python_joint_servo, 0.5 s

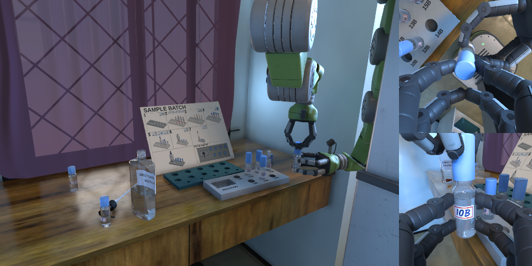R joints 52 -3 -4 54 127 -148 12, 295 -124 851, 34 94 0, 94 -34 0, 21, tips 19 -19 146, 18 18 145, -18 18 145, -18 -19 146. L joints -57 -29 67 60 137 121 -123, 285 -104 929, 3 0 -100, -74 -68 -2, 17, tips 19 16 146, 18 -17 147, -18 -6 142, -18 6 142. Torso joints 838. Base. Camera -347 646 1206, 85 -47 -25, -48 -88 1
right.servo_j([0.901, -0.045, -0.077, 0.945, 2.224, -2.579, 0.218])
right.gripper.move(0.021)
right.move_thumb(0.019, -0.019, 0.146)
right.move_index(0.018, 0.018, 0.145)
right.move_middle(-0.018, 0.018, 0.145)
right.move_ring(-0.018, -0.019, 0.146)
left.servo_j([-0.987, -0.502, 1.176, 1.053, 2.396, 2.116, -2.139])
left.gripper.move(0.017)
left.move_thumb(0.019, 0.016, 0.146)
left.move_index(0.018, -0.017, 0.147)
left.move_middle(-0.018, -0.006, 0.142)
left.move_ring(-0.018, 0.006, 0.142)
torso.move(0.838)
base.move(0.000, 0.000, 0.000)

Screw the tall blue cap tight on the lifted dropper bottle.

right.servo_j([0.901, -0.044, -0.077, 0.944, 2.225, -2.580, 0.219])
right.gripper.move(0.006)
right.move_thumb(0.019, -0.004, 0.140)
right.move_index(0.018, 0.000, 0.138)
right.move_middle(-0.018, -0.002, 0.137)
right.move_ring(-0.018, 0.003, 0.138)
left.servo_j([-0.958, -0.534, 1.234, 1.007, 2.430, 2.068, -2.637])
left.gripper.move(0.003)
left.move_thumb(0.019, -0.001, 0.139)
left.move_index(0.017, 0.007, 0.136)
left.move_middle(-0.018, 0.005, 0.137)
left.move_ring(-0.018, -0.005, 0.137)
